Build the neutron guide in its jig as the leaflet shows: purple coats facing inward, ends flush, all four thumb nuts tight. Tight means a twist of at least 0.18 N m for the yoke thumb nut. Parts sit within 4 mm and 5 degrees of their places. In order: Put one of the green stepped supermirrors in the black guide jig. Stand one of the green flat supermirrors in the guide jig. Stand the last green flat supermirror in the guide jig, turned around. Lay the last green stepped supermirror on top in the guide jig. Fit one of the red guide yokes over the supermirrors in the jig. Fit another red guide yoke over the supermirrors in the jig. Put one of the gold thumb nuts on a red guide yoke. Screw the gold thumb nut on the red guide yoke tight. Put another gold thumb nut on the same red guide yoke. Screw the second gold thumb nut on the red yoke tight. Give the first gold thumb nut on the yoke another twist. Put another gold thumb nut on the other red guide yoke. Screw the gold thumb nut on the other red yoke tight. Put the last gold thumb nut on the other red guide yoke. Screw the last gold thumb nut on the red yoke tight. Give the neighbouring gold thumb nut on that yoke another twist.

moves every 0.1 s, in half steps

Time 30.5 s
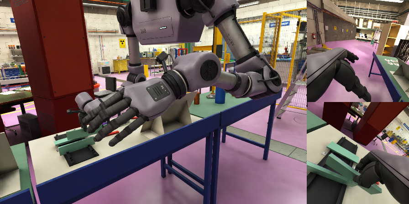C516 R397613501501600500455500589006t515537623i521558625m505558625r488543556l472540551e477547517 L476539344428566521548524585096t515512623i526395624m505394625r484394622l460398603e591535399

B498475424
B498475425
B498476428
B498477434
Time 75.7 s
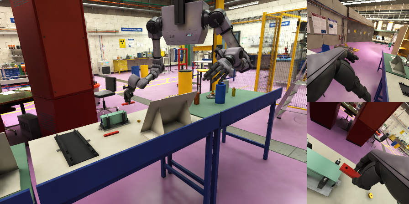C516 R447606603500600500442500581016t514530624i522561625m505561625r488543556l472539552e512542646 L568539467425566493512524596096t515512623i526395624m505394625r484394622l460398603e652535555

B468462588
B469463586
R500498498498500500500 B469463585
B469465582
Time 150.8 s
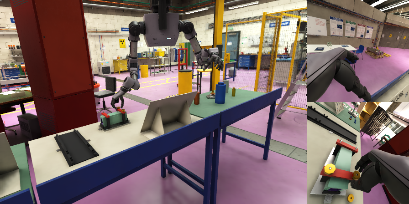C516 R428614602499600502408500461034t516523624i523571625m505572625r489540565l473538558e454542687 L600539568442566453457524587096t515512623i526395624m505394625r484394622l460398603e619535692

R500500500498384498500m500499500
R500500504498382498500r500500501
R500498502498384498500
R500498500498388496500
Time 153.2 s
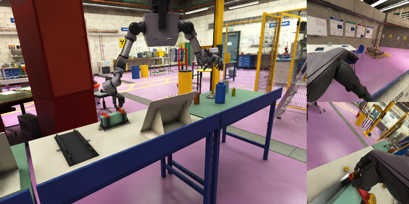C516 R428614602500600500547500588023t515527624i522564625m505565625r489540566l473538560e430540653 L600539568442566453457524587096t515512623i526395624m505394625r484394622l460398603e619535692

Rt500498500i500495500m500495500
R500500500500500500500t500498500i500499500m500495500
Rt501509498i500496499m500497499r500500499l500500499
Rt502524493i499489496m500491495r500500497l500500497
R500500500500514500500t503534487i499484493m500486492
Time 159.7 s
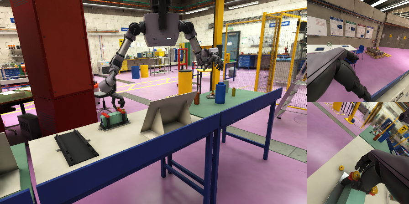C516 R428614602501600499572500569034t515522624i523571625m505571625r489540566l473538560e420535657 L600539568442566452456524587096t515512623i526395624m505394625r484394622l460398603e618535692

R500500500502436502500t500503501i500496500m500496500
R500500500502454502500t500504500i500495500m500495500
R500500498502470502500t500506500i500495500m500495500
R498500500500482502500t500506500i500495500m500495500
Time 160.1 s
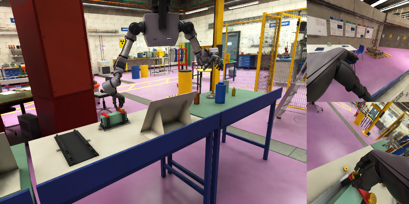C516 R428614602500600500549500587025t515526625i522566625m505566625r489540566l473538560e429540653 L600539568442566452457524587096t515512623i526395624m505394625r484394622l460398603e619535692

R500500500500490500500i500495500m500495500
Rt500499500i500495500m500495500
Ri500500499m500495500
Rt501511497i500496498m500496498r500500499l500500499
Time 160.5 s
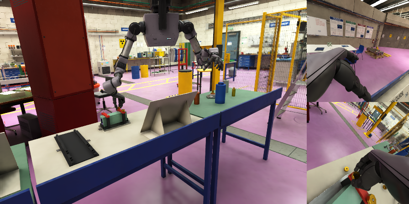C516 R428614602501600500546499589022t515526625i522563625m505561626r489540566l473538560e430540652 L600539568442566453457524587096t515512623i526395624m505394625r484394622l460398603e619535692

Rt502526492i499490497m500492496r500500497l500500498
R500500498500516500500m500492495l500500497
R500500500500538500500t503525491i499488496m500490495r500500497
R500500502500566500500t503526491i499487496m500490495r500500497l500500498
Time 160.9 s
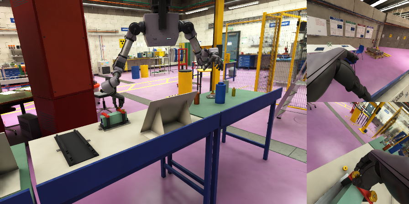C516 R428614602500600500561500580018t514530624i522563625m505561625r489540562l473538557e428539653 L600539568442566453457524587096t515512623i526395624m505394625r484394622l460398603e619535692

R500500502500590500500t504527490i499486495m500488495l500500498
R500500502500606500500t505531488i499485495m500487494r500500497l500500498
R502500502500608500500t506534485i499483494m500485493l500500498
R502500502500610500500t506535484i499482493r500501497l500501498
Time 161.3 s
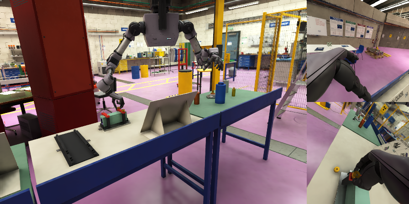C516 R428614602499600501598501519017t513530624i522563625m505561625r489540559l473538554e413529662 L600539568442566453457524587096t515512623i526395624m505394625r484394622l460398603e619535692

R502500502498612498500l500501498
R502500502498612498500t507535484r500501498l500501498
R502500500498610500500
R502502500498606502500
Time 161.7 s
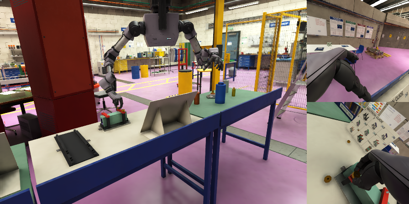C516 R428614602500600502583501444017t513530624i522563625m505561625r488541557l473539552e405518676 L600539568442566453457524587096t515512623i526395624m505394625r484394622l460398603e619535692

R502502502498600502500m500484492r500501499l500501499
R502500500498594500500
R502500500498592500500
R502500500498588502500
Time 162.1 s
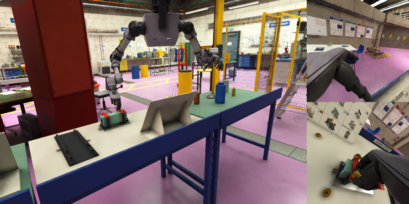C516 R428614602501600502532501405017t514530624i522563625m505561625r488542556l472540551e414521691 L600539568442566453457524587096t515512623i526395624m505394625r484394622l460398603e619535692

R502500500498588502500
R502500500498592502500
R502500500498594504500
R502500498500602504500
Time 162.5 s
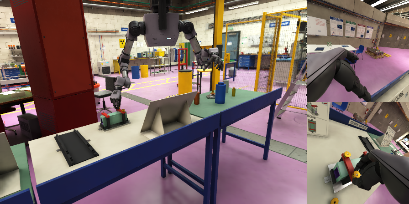C516 R428614602501600501467501406017t514531624i522563625m505561625r488542556l472540551e432529698 L600539568442566453457524587096t515512623i526395624m505394625r484394622l460398603e619535692

R500500498500608502500
R500500498500610502500
R500500498500610504500
R500500498502608502500
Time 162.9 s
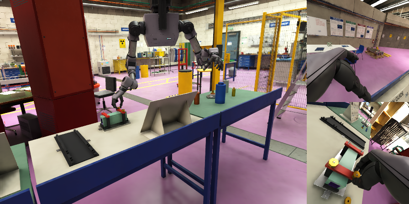C516 R428614602501600500411501455017t514530624i522563625m505561625r488542556l472540551e450539693 L600539568442566452457524587096t515512623i526395624m505394625r484394622l460398603e619535692

R500500498502612502500
R498500500502610502500
R500500500502612502500t508535484m500485493r500501500l500501500
R498498500502610502500
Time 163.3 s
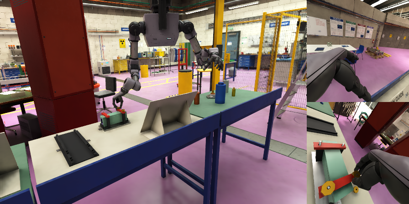C516 R428614602501600499405501531017t515530624i522563625m505561625r488543556l472540551e458546676 L600539568442566452456524587096t515512623i526395624m505394625r484394622l460398603e619535692

R498498500502604500500
R498498500504590500500
R498498500504568500500t503522492i499488496m500491496
R498498498502544500500t500504499i500498499m500499499
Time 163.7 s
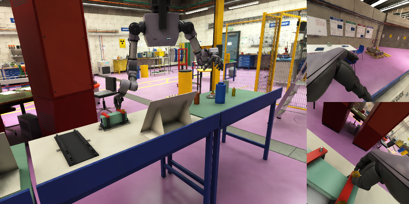C516 R428614602500600500437500578018t515530624i522563625m505561625r488543556l472541551e455547661 L600539568442566452457524587096t515512623i526395624m505394625r484394622l460398603e619535692

R498498500502520500500t500499500i500501500m500501500
R498498500502500500500
R500500500500482500500t501500500i500501500
R500500500500462500500i500501500m500501500
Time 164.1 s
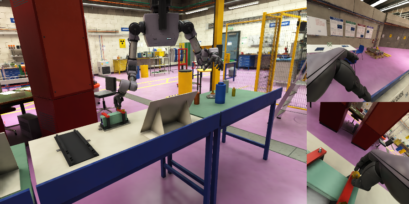C516 R428614602500600500434500575022t515527625i522565625m505562625r488543556l472541551e454547660 L600539568442566453457524587096t515512623i526395624m505394625r484394622l460398603e619535692

R500500500500438500500t501497500i500504500m500504500
R500500498500410500500t500494499i501507500m500509500r500498504l500498503
R500500500500392500500m500509499r500499505l500499504
R500500502498384500500t500498500i500502500m500505500r500499505l500499504
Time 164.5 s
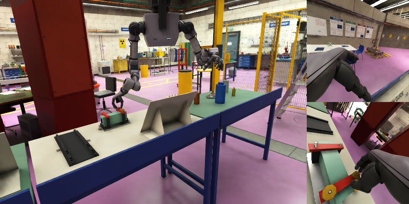C516 R428614602500600501402500521035t515522624i523572625m505572624r488542560l473539554e458546673 L600539568442566453457524587096t515512623i526395624m505394625r484394622l460398603e619535692

R502500502498384500500m500501500r500499505l500499505
R502500500498380500500r500499504
R500500500498382500500t500501500r500499504l500499503
R500500500498382498500
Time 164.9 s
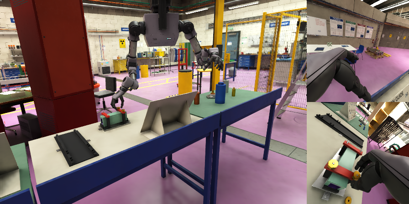C516 R428614602499600502419500442034t515523624i523571625m505572625r489540565l473538559e451540691 L600539568442566453457524587096t515512623i526395624m505394625r484394622l460398603e619535692

R500500502498384498500
R502498500498384498500
R500498502498388498500
R500498500498396496500
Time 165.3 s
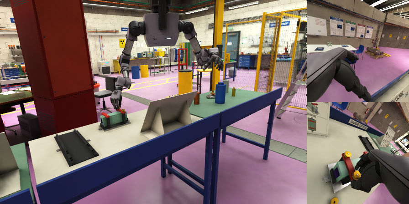C516 R428614602499600501485501401034t515523624i523571625m505572625r489540566l473538559e433530698 L600539568442566453457524587096t515512623i526395624m505394625r484394622l460398603e619535692

R500498500498406496500
R500498500500412498500
R498500500500414498500
R500500500500414496500
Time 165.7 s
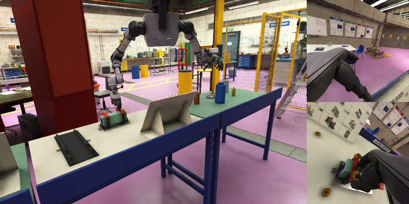C516 R428615602499600500545501411034t515523624i523571625m505572625r489540566l473538559e416522692 L600539568442566453457524587096t515512623i526395624m505394625r484394622l460398603e619535692

R500498500502408496500
R500496500502404498500
R502496500502400498500
R502496500502392496500
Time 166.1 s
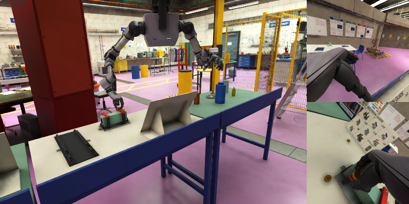C516 R428615602498600499592501460034t515523624i523571625m505572625r489540566l473538559e405518677 L600539568442566453457524587096t515512623i526395624m505394625r484394622l460398603e619535692

R502498498502384496500
R500498498502384496500
R502498500504384498500
R500498500504384500500
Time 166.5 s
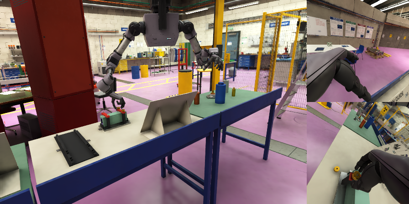C516 R428614602500600499592500540034t515523624i523571625m505572625r489540566l473538559e412529663 L600539568442566452456524587096t515512623i526395624m505394625r484394622l460398603e619535692

R500498500504394500500
R500498500504414500500m500501500
R500500500504436502500t500503500i500497500m500497500
R500500500502454502500t500504500i500496500m500496500
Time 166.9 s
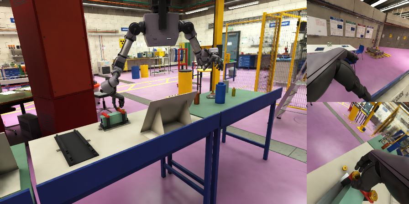C516 R428614602501600500556500583031t515524624i522569625m505570625r489540566l473538559e426538654 L600539568442566452457524587096t515512623i526395624m505394625r484394622l460398603e619535692

R502500500502470502500t500504500i500496500
R500500500502484502500t500504500i500496500m500496500
R500500500502492500500t500504500i500496500m500496500
R500500500t499499500i500496500m500496500
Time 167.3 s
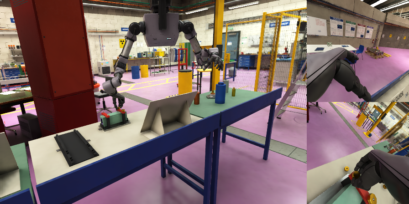C516 R428614602500600500546499589022t516527625i522564625m505565625r489540566l473538559e430540652 L600539568442566453457524587096t515512623i526395624m505394625r484394622l460398603e619535692

Ri500496500m500496500
Ri500495500m500496501
Rt500499500i500501500m500496500
R500500498498514500500t501508499i500497499m500498499
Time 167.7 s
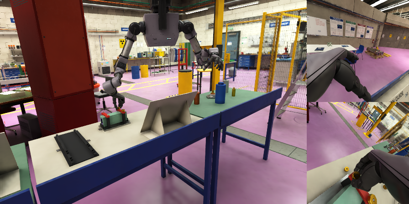C516 R428614602500600501547499588022t515525624i522563625m505562626r489540566l473538559e431540652 L600539568442566453457524587096t515512623i526395624m505394625r484394622l460398603e619535692

R500500498498536500500t502520495i499491497m500493496r500500498l500500498
R500500500500566502500t502527491i499486495m500489494r500500497
R500500500500592500500t503526491i499486495m500487494r500500497l500500497
R502500500500608500500t503529489i499484494m500486493r500500497
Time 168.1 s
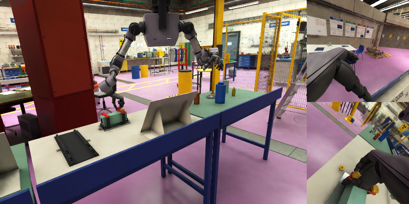C516 R428615602499600500584500554018t515529624i522561625m505562625r489540563l473538556e421535656 L600539568442566453457524587096t515512623i526395624m505394625r484394622l460398603e619535692

R502498500500616498500t504532487i499483494m500485493r500500497l500500498
R502498500498614498500t505533485i499482493m500484492r500500497l500500498
R500500498498616500500r500500497l500500498
R500500498498616500500r500501497l500501498
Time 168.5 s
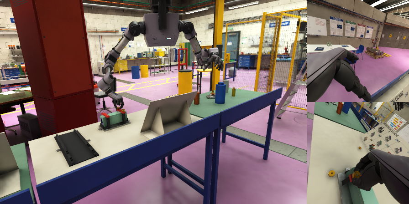C516 R428615602499600501597501477017t515529624i522561625m505562624r489541559l473538554e407523669 L600539568442566453457524587096t515512623i526395624m505394625r484394622l460398603e619535692

R500500500498616500500
R500500500498608500500r500501498l500501498
R500500500498598500500
R498500500498594502500
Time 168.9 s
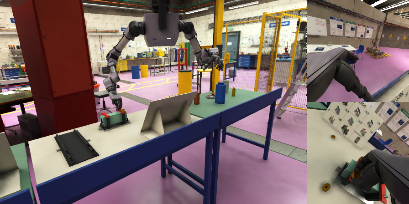C516 R429615602501600502556501417017t515530624i522561625m505562625r488542557l473539552e408519684 L600539568442566453457524587096t515512623i526395624m505394625r484394622l460398603e619535692

R498498500498590502500r500501499l500501499
R500498500498588502500
R500500500498590502500
R500500500498592504500
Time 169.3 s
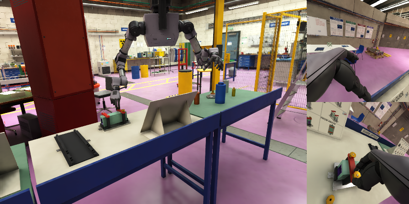C516 R429615602502600501496501400017t514530624i522561625m505562625r488543556l472540551e425526696 L600539568442566453457524587096t515512623i526395624m505394625r484394622l460398603e619535692

R498498500500596504500
R498500500500604504500
R498500500500612502500
R498498502500614502500
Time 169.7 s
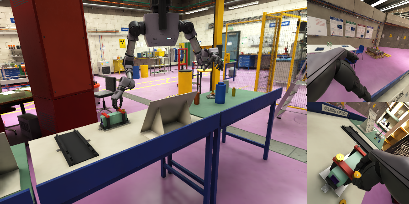C516 R428615601502600500430501428017t514530624i522561625m505562625r488543556l472540551e443535696 L600539568442566452457524587096t515512623i526395624m505394625r484394622l460398603e619535692

R498498502502610502500
R500498502502584504500
R500498502502554502500
R500498502502526502500
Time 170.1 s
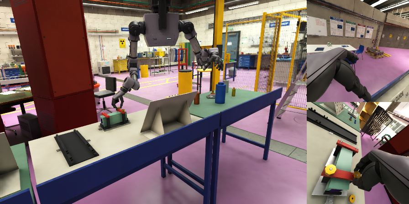C516 R428615601501600499404500472017t513530624i522561625m505563625r488543556l472540551e454542688 L600539568442566452457524587096t515512623i526395624m505394625r484394622l460398603e619535692

hold
hold
R500498504502536500500t508532486
R498498504502572500500
